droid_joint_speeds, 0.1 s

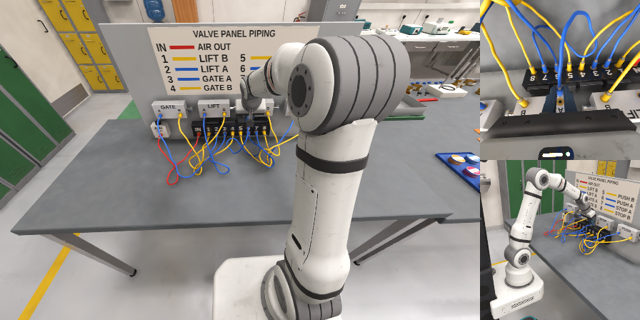R joints -9 15 103 -10 31 17, 655 69 182, 53 -1 -85, 2 100 0, 13. Torso joints 405. Base. Head -3 46. Camera 4 145 597, 70 -4 -72, -6 -100 0

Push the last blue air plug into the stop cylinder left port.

[0.03, 0.00, 0.02, 0.03, -0.16, -0.13, 1.00, 0.000, 0.000, 0.000, 0.00, 0.00, 0.00]
